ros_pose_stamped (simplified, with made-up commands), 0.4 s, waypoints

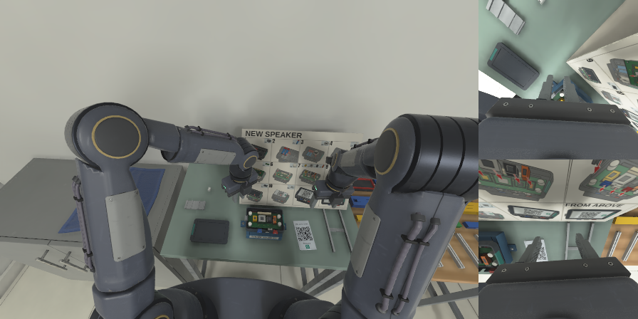R 425 -273 72, 0 0 -100, 10 -99 0, 69. L 422 33 96, 0 5 -100, 61 -79 -4, 21. Base. Camera 52 5 695, 68 5 -73, 7 -100 0
right_pose: {position: {x: 0.4254, y: -0.2730, z: 0.0719}, orientation: {x: 0.999, y: 0.050, z: 0.001, w: 0.001}}
right_gripper: {position: 0.0685}
left_pose: {position: {x: 0.4218, y: 0.0327, z: 0.0961}, orientation: {x: -0.947, y: -0.321, z: -0.008, w: 0.025}}
left_gripper: {position: 0.0207}
base: {forward: 0.0000, left: 0.0000, turn_left: 0.000}

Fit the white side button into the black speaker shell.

right_pose: {position: {x: 0.4255, y: -0.2725, z: 0.0720}, orientation: {x: 0.999, y: 0.050, z: 0.001, w: 0.001}}
left_pose: {position: {x: 0.4873, y: 0.1233, z: 0.0693}, orientation: {x: -1.000, y: -0.006, z: 0.002, w: 0.001}}
